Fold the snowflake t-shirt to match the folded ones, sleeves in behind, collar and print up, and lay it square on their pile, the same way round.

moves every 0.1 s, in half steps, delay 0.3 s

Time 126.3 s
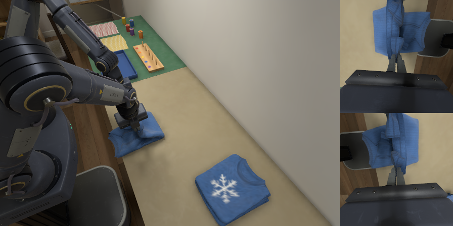C549 R465659370503598518590490542003e446543310 L449659402516598491410510458004e391543428

R529498514 L529498514 B482500499
R530498516 L529498512 B482500500
R529498514 L529498514 B482500500
R531500513 L532500515 B482500500
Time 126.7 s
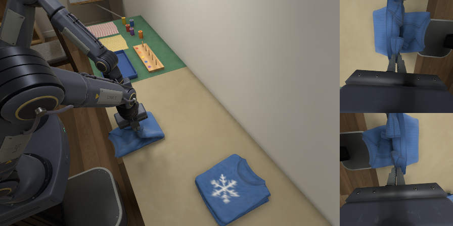C549 R465659370503598518590490542003e443546308 L450659402516598491410511458004e388546426

R531500513 L532500515 B482500500
R531498513 L531498513 B482500500
R529498514 L531498513 B482500500
R529498514 L529498514 B482500500
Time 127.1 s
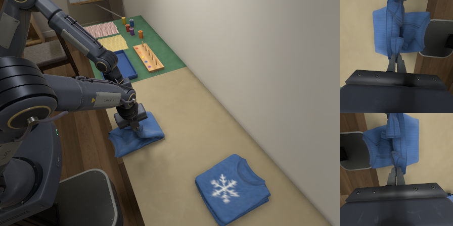C549 R464659370503598518590489542003e439549306 L449659402516598490410511458004e384549425

R529498514 L529498512 B483500500
R529498514 L529498512 B483500500
R529500512 L529500512 B483500500
R529500512 L529498514 B483500500
